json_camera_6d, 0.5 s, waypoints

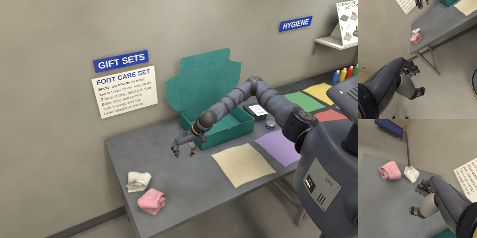R 25 166 1179, 4 81 58, -100 -2 8, 46, tips 15 16 124, 21 78 126, 4 78 125, -13 78 122, -27 80 109. L 167 500 762, -3 77 63, 65 49 -57, 44, tips 15 -17 124, 21 -76 125, 4 -76 125, -13 -77 122, -28 -79 110. Base. Camera 1809, -3 -81 -58
{"right": {"position": [0.025, 0.166, 1.179], "rotation": [-0.076, 0.584, -0.808, -0.997, -0.016, 0.082], "gripper": 0.046, "thumb": [0.015, 0.016, 0.124], "index": [0.021, 0.078, 0.126], "middle": [0.004, 0.078, 0.125], "ring": [-0.013, 0.078, 0.122], "little": [-0.027, 0.080, 0.109]}, "left": {"position": [0.167, 0.500, 0.762], "rotation": [0.755, -0.399, 0.520, 0.655, 0.491, -0.575], "gripper": 0.044, "thumb": [0.015, -0.017, 0.124], "index": [0.021, -0.076, 0.125], "middle": [0.004, -0.076, 0.125], "ring": [-0.013, -0.077, 0.122], "little": [-0.028, -0.079, 0.110]}, "base": [0.000, 0.000, 0.000]}

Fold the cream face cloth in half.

{"right": {"position": [0.024, 0.167, 1.180], "rotation": [-0.090, 0.585, -0.806, -0.995, -0.024, 0.094], "gripper": 0.046, "thumb": [0.015, 0.016, 0.124], "index": [0.021, 0.077, 0.126], "middle": [0.004, 0.077, 0.125], "ring": [-0.012, 0.078, 0.122], "little": [-0.027, 0.080, 0.109]}, "left": {"position": [0.166, 0.501, 0.763], "rotation": [0.755, -0.401, 0.519, 0.655, 0.490, -0.576], "gripper": 0.044, "thumb": [0.015, -0.017, 0.124], "index": [0.021, -0.076, 0.125], "middle": [0.004, -0.076, 0.125], "ring": [-0.013, -0.077, 0.122], "little": [-0.028, -0.079, 0.110]}, "base": [-0.073, 0.000, 0.000]}
